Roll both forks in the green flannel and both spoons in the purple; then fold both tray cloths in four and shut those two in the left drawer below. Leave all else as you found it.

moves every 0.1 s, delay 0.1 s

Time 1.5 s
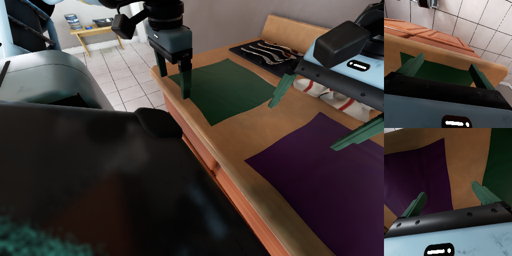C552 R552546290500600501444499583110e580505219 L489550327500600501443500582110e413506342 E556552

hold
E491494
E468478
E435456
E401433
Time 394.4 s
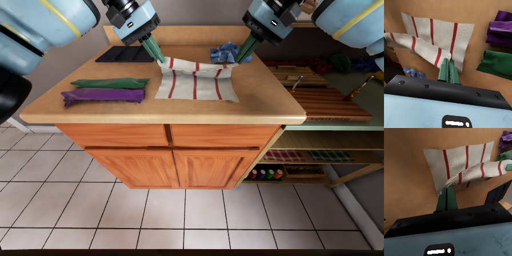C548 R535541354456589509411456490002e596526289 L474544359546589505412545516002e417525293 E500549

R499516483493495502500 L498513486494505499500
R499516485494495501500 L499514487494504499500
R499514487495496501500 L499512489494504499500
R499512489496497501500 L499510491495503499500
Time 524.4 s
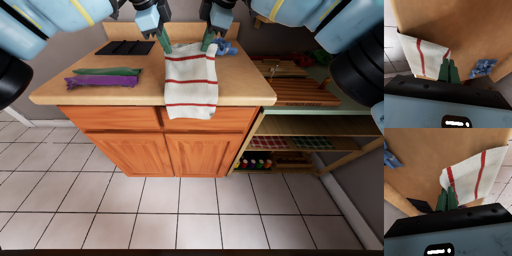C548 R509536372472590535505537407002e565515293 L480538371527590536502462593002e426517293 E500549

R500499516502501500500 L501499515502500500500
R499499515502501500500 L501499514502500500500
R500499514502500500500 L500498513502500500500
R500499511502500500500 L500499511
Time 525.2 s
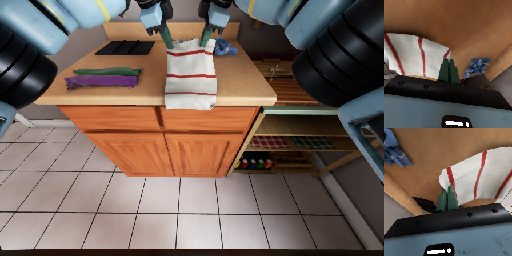C548 R509536380472588538504541409002e550513291 L480538380526588539502459591002e435516294 E500549

hold
hold
hold
hold
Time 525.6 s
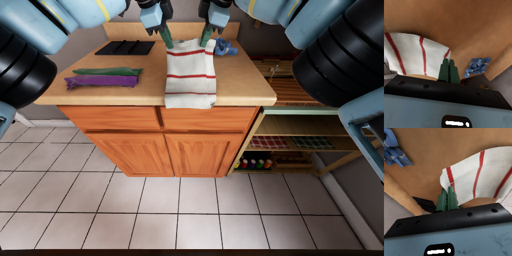C548 R509536380472588538504541409002e550513291 L480538380526588539502459591002e435516294 E500549

hold
hold
hold
R500500502502500500500 L500500501502500500500
R500500503504500500500 L500500502504500499500
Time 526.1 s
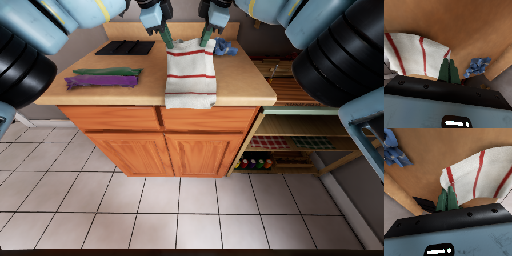C548 R509536381472588538504541409002e551513292 L480538380526588539502459591002e434516294 E500549

R500500503506499500500 L500500503506499499500e483500498
R500500503509499501500 L499500503509499499500
R500500499510500501500 L499499499511500500500
R500499495511500501500 L500500496511500500500
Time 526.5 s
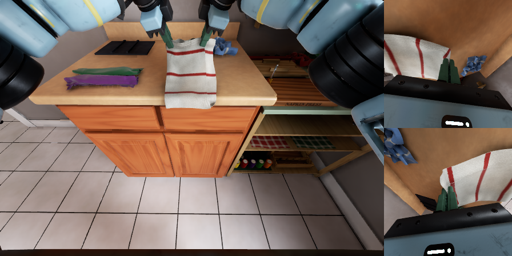C548 R509535382472583548504551414002e564516294 L480537381527583549501449586002e425517293 E500549

R500499492511500501500e537503498 L500499494511500499500
R500499491511499501500 L500499493511500499500
R500499490512499500500 L500499492511501499500
R499500488511500500500 L500499492512501500500
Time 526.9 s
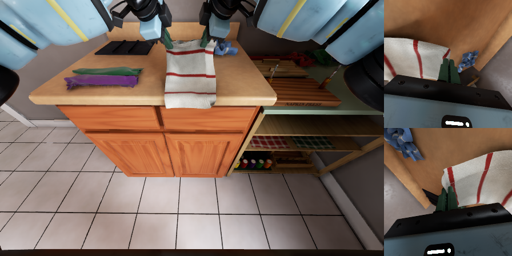C548 R509535379471574561504565424002e579518293 L480536378527573562501435576002e414520291 E500549

R500499487511500501500 L499500491512501500500
R500498486511500501500 L499499489511501499500
R500499485511501500500 L500498487511501499500
R500499484511501500500 L500499487511501499500
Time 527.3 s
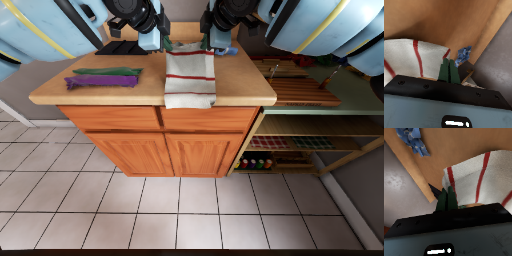C548 R509534373471562573503577436002e588519290 L480536373528561574501423564002e405523289 E500549

R499500484510501501500 L500501487510501499500
R500502484508500501500 L500503486508500500500
R500503484507500500500 L500503486507500500500
R500504484507501500500e511502496 L500504486507501500500
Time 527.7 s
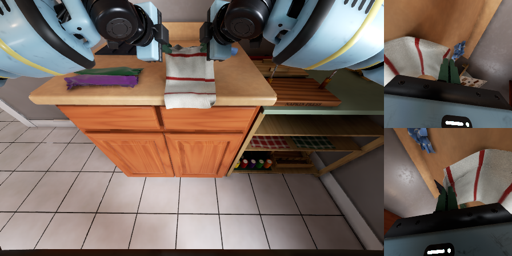C548 R509534366471551581502585448002e595521289 L480536367529550581502415552002e399526286 E500549

R500504484507501500500e507500497 L500504486507501499500
R500504485507501500500 L499504486507501499500
R501505485506500500500 L500504485507501500500
R500505485506500500500 L500504486507500500500
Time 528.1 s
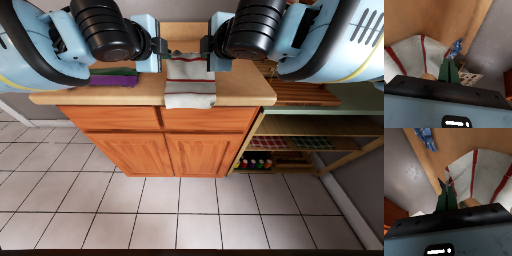C548 R509536359472542587501590457002e598523287 L480538361531541586502410543002e394529284 E500549

R500505485506501500500 L500506487506500499500
R500507486505501500500 L499507488505500499500
R500508488505500500500 L500508488504500500500
R500509489504500500500 L500509488504500500500
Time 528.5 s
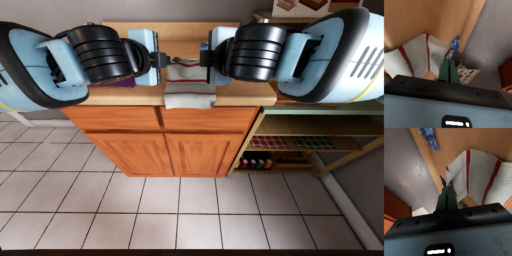C548 R509539352473534590501593464002e600526287 L480540355531534589501406535002e391533283 E500549

R500509489504500500500 L500509489504500500500
R500509489504500500500 L499509490504500500500
R500510490504500500500 L500509490504500500500
R500509491504500500500 L501510490504500499500
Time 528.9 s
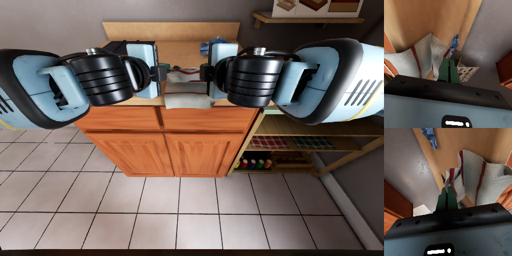C548 R509543348473529592500595470002e601529287 L480544350531529591502405530002e390537282 E500549

R500509492 L500509492503500499500
R500509493502500500500e501503500 L500509494502500500500e499504499
R500509494502500500500 L500508494502500500500
R500509494502500500500 L500508494502500500500
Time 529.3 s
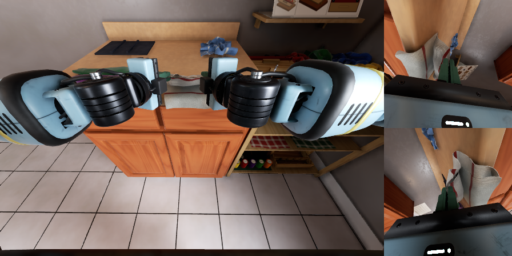C548 R509546344473525593500597474002e602532287 L480548347531525592501403526002e389540282 E500549

R500509494502500500500 L500509495502500500500
R500508495502500500500 L500508496502500500500
R500506497502500500500 L500506497
R500504498 L500504497501500500500
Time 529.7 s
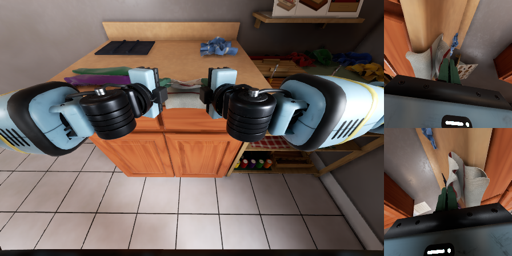C548 R509550342473522594500597477002e602534287 L480552344531522592501403523002e388543281 E500549

hold
R500501499
hold
hold
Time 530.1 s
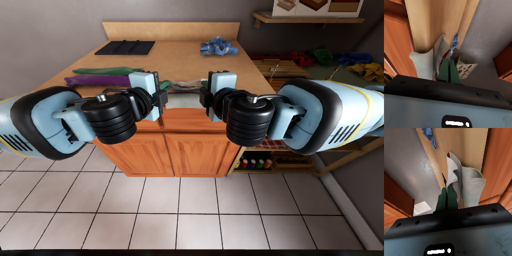C548 R509551341473522594500597477002e602535287 L480552344531522593501403522002e388543281 E500549

hold
L500501500
R500501499 L500502499
R500503498 L500504499
R500505497 L500504498
R500505497 L500505498
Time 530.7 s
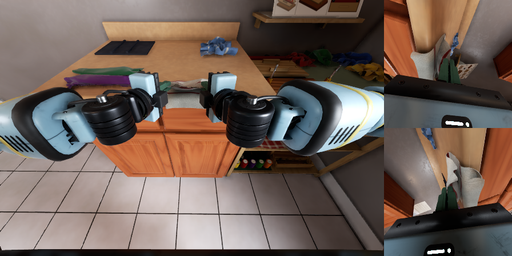C548 R509552341473522594500597477002e602536287 L480554344531522593501403522002e388544281 E500549

R500505497501500500500 L500505498501500499500
R500505497 L500505498
R500505497 L500505498
R500504497 L500505498
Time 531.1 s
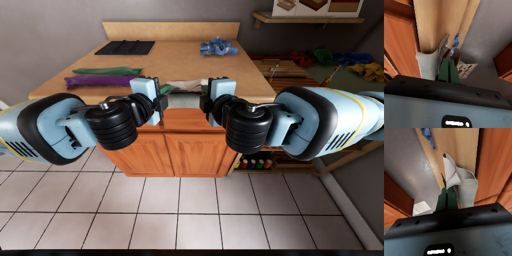C548 R509554340473521594500598478002e602537287 L480556343531521593500402522002e388546281 E500549

R500505497 L500505498
R500505497501500500500 L500505498
R500505497 L500505498501500500500
R500504497 L500504498
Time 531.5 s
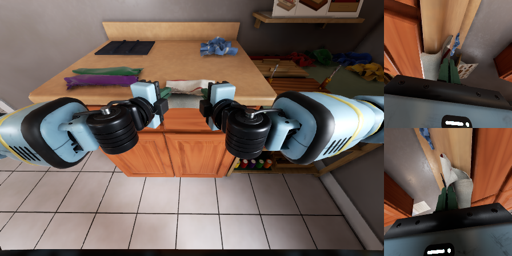C548 R510556338473520594500598479002e602539287 L480558342531521593501402522002e388548280 E500549

R500504497 L500504498
R501504498 L500504498
R501503499
hold
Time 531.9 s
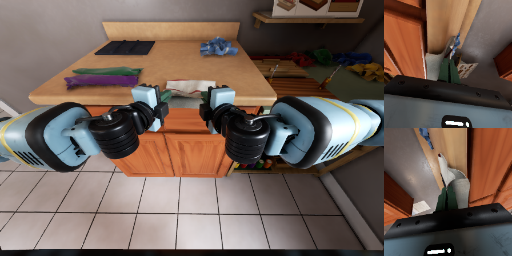C548 R510558337473520594500598479002e602540287 L480560341531520593501402521002e388549280 E500549

hold
hold
R500500500500500500518
hold
hold
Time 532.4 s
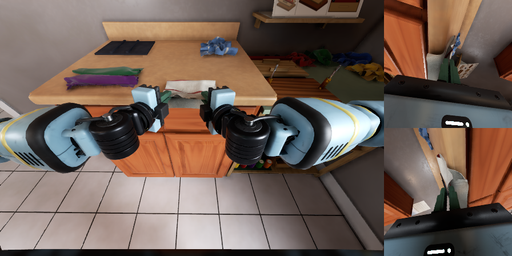C548 R510558337473520594500598479020e602540287 L480560341531520593501402521002e388549280 E500549

hold
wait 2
R500500497501500500500
R501500494502500500503e500498500
R502500491503500500500
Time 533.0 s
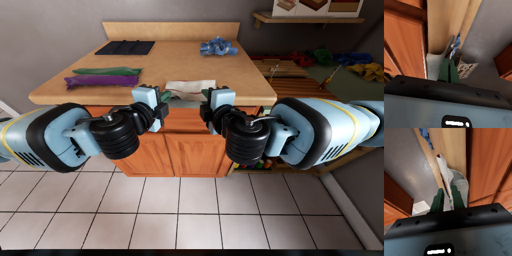C548 R510558336473520594500598480021e602540287 L480560341531520593501402521002e388549280 E500549

R503500489504500500503
R503503488504500500500
R503504489505500500519
R503506492506500500500
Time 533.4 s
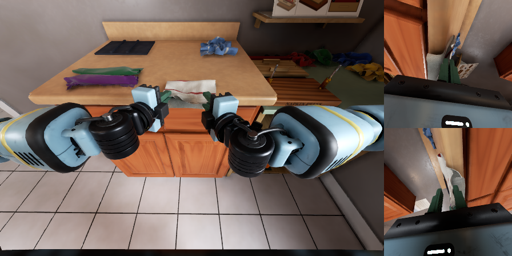C548 R511558332473514595500599486033e602542287 L480560341531520593501402521002e388549280 E500549

R502509494507500500522
R501510497507500500500
R500511498506500500514
R500512500505500500500
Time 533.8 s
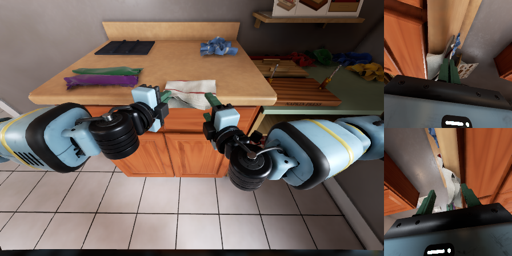C548 R512562329473505596500600495069e602548287 L480560341531520593501402521002e388549280 E500549

R499512502503500500505
R499510502502500500500e498503501
R499507501e499503500
R500504501e500502500
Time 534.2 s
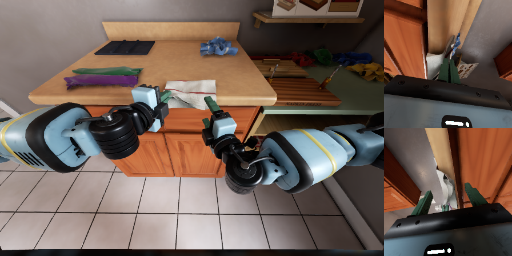C548 R511567330473500596500600500078e601551287 L480560341531520593501402521002e388549280 E500549

hold
hold
hold
R498499502
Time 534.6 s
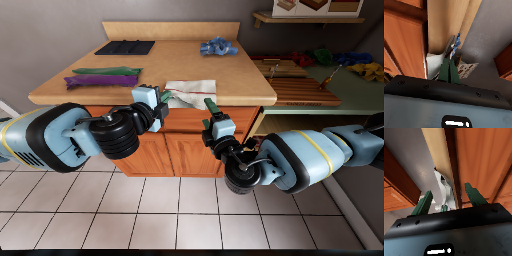C548 R511567330473500596500600500078e601551287 L480560341531520593501402521002e388549280 E500549

R496499506500500500496
R494498509
R494498510500499500497
R494498512
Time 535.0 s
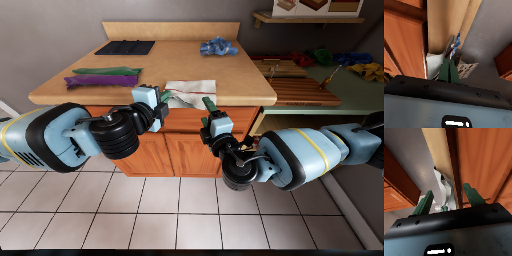C548 R510567333473500596500600500071e600550287 L480560341531520593501402521002e388549280 E500549

R494498513
R494498512499500501500
R494498511498500500497e494494503
R496499510498500500500e494492503
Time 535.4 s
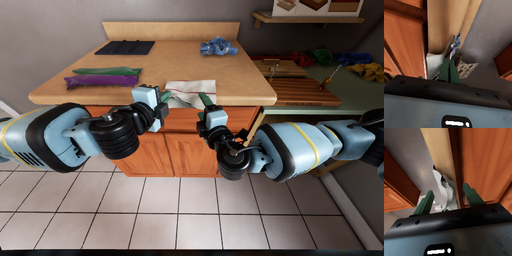C548 R507566338472501596500600499068e598549289 L480560341531520593501402521002e388549280 E500549

R498499507498500500500e497497501
R499500503e499501500
R500500501e499500500
hold
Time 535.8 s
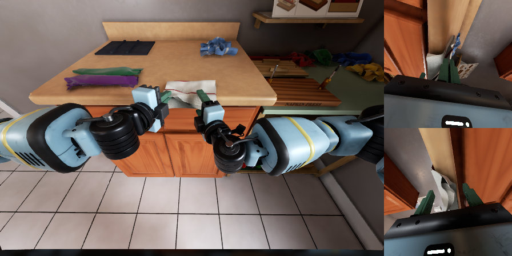C548 R506566341472503596500600497068e597548289 L480560341531520593501402521002e388549280 E500549

hold
R500499500500500500494
R500498500499500500477
R500497500498501500500
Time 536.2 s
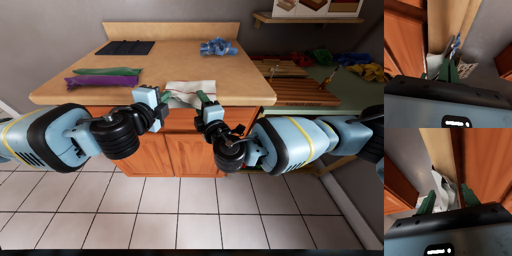C548 R506566341472504596500600496049e597548289 L480560341531520593501402521002e388549280 E500549

R500495499498501500484
R500492498498500500500
R500487498498500500483
R500485497499500500500
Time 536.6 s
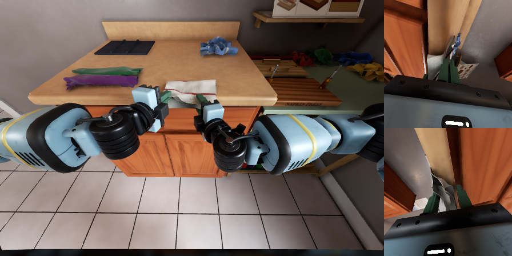C548 R506567340473511596501599489040e597547289 L480560341531520593501402521002e388549279 E500549

R500483496499500500476
R500482495499500500500
R500481494499500501474
R500480493500500501500
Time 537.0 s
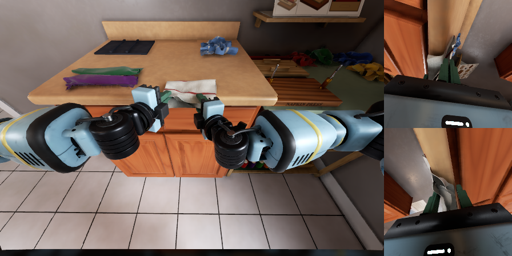C548 R506567340473517595501598482041e598545288 L480560341531520593501402521002e388549279 E500549

R500479493501500500500
hold
hold
hold
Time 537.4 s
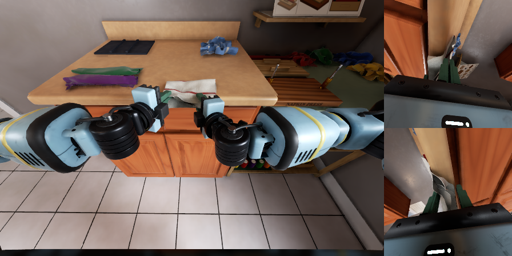C548 R506567340473520594501598480041e598545288 L480560341531520593501402521002e388549279 E500549

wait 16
R501481492504500501517
R501483492
R500492492
R501503498
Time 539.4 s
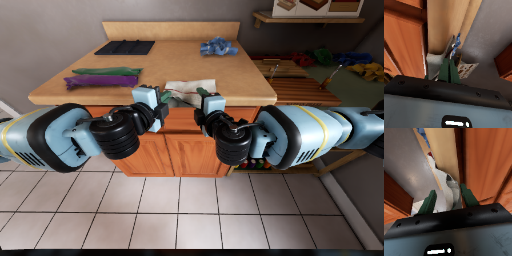C548 R506563340472516595499599483058e598544289 L480560341531520593501402521002e388549280 E500549

R500504500
R500502497
hold
hold
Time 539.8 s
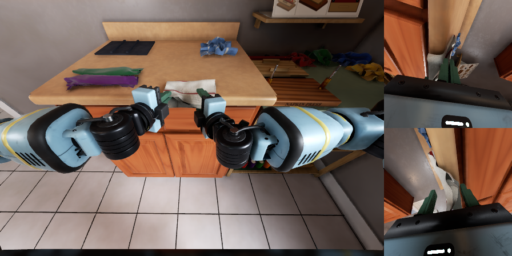C548 R506564339473516595500599483058e598545289 L480560341531520593501402521002e388549280 E500549

hold
hold
hold
hold
hold
